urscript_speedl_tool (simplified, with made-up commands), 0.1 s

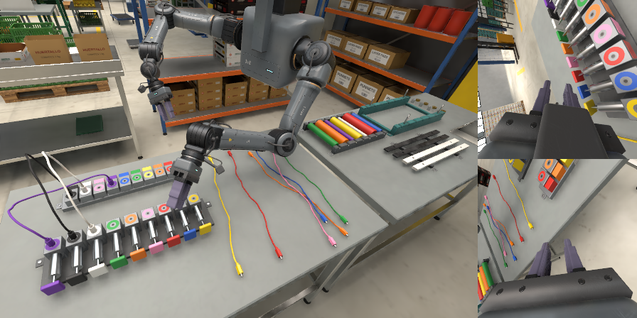R -281 543 900, 38 79 -48, -88 47 7, 28. L -142 520 398, -27 61 -75, 22 79 57, 28. Base. Camera 678, 5 65 76, 100 -7 0

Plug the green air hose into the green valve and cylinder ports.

right: speedl(in_tool([0.000, 0.000, 0.000, 0.00, 0.00, 0.00]), a=5)
right: rq_move(178)
left: speedl(in_tool([0.000, 0.000, 0.000, 0.00, 0.00, 0.00]), a=5)
left: rq_move(178)
set_base([-0.126, 0.037, 0.50])
